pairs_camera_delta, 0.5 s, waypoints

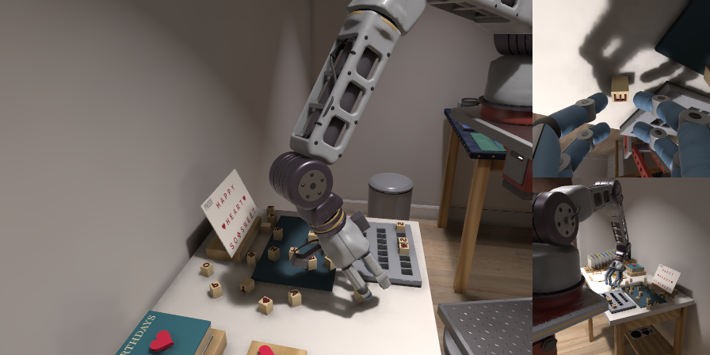R 185 185 676, 53 72 44, -22 -38 90, 26, tips 18 -21 147, 18 21 146, -18 21 146, -18 -21 147. Base. Camera 491, -6 -91 -40

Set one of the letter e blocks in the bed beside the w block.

position x=+0 y=+9 z=+4 rotation rx=+0.0 ry=+0.0 rz=+0.1 grip=-2 thumb thumb_x=+0 thumb_y=+2 thumb_z=+0 index index_x=+0 index_y=-2 index_z=+0 middle middle_x=+0 middle_y=-1 middle_z=+0 ring ring_x=+0 ring_y=+1 ring_z=+0 | base forward=+0 left=+0 turn_left=+0.0
